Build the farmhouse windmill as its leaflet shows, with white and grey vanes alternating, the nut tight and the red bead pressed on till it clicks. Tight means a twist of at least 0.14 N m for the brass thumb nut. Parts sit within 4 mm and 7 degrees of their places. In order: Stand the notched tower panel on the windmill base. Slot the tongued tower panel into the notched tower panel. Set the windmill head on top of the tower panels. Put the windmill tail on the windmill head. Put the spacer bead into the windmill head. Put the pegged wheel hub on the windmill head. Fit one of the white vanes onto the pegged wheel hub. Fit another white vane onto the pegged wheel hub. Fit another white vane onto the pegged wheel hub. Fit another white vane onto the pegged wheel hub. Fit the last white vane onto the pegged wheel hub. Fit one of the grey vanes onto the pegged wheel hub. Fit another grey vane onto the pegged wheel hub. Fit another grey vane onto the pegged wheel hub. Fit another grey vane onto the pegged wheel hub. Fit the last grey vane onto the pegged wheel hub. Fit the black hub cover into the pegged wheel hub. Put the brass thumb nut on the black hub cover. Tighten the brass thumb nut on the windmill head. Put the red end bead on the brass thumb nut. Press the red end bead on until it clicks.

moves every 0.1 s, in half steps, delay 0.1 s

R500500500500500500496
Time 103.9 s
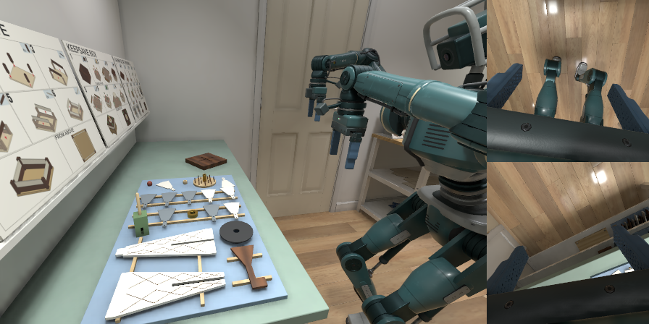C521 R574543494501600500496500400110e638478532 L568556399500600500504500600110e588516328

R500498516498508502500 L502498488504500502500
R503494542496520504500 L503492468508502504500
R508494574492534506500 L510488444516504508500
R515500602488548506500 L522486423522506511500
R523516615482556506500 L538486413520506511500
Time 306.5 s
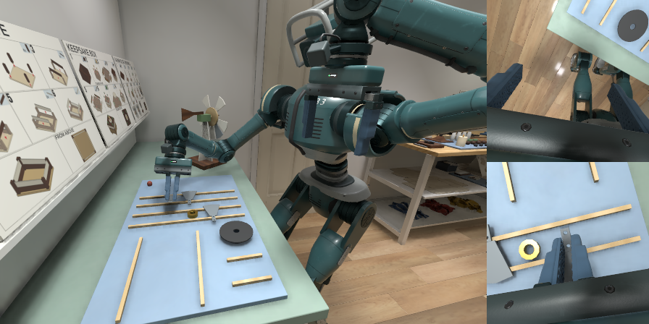C521 R445595405500581442402487482010e477581491 L538532349500600500452500588110e605504326

R545452601440502514500
R553454603442502518500
R559458602447502519500
R563462602451502519500e653524600
R567466602455504521500e668514576
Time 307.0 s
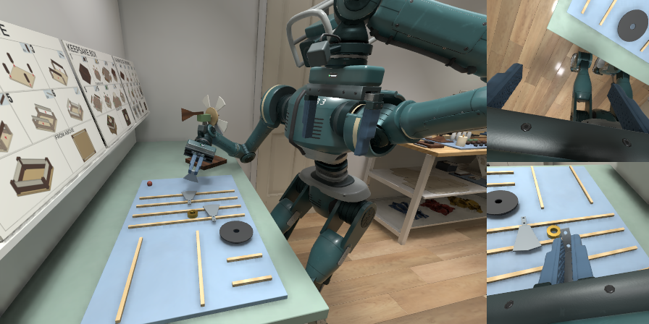C521 R458582433490541409406467496010e503595528 L538532349500600500452500588110e605505327

R569472600459506521500e675504547
R571474602463506523500e681496519
R573476602467506525500e676488491
R573478604471506527500e665480470
R573480606475508529500
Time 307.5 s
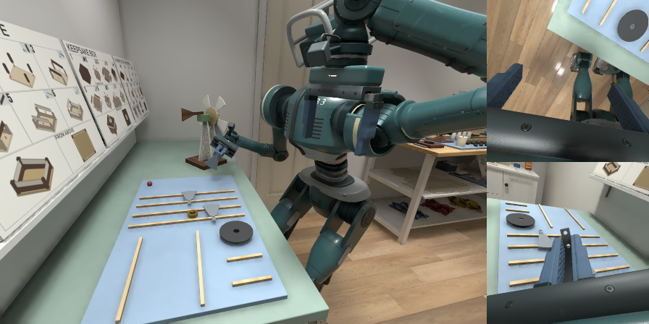C521 R476575460481505402414450514010e549595539 L538532349500600500452500588110e605505326

R573482606477510531500
R571484608481510533500
R569484612487512532500
R561484614491512534500
R553484617495514538500
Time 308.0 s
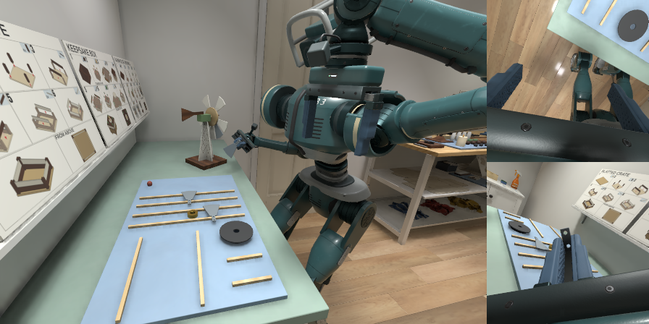C521 R493570486474485405431434529010e581586528 L538532349500600500452500588110e605504326

R543482621501516542500
R529480625509518544500
R509476628515520546500
R489474624521520545500
R465472617527520543500
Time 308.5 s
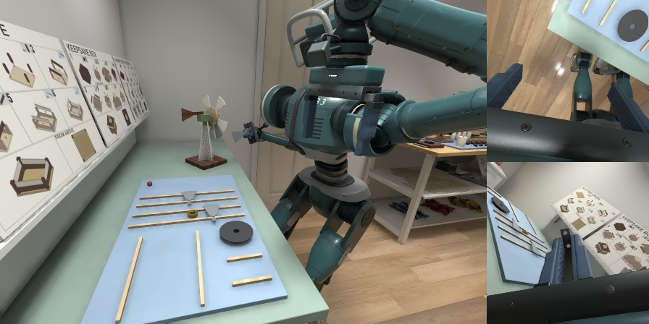C521 R501564521467479408469410532010e583583530 L538532349500600500452500588110e605505327

R445470612531518543500
R429468602535518541500
R417466596537518539500
R406466585537514535500
R400466577537512531500
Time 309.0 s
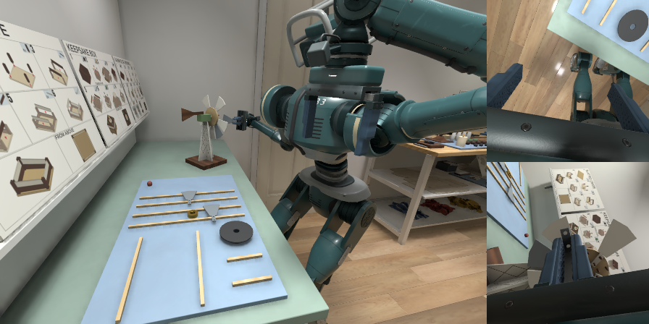C521 R486557546460491409505400507010e562583549 L538532349500600500452500588110e605505327

R394466569535512529500
R397470555531512525500
R418480516520508515500
R446492483
R467498475502502502500e492500500
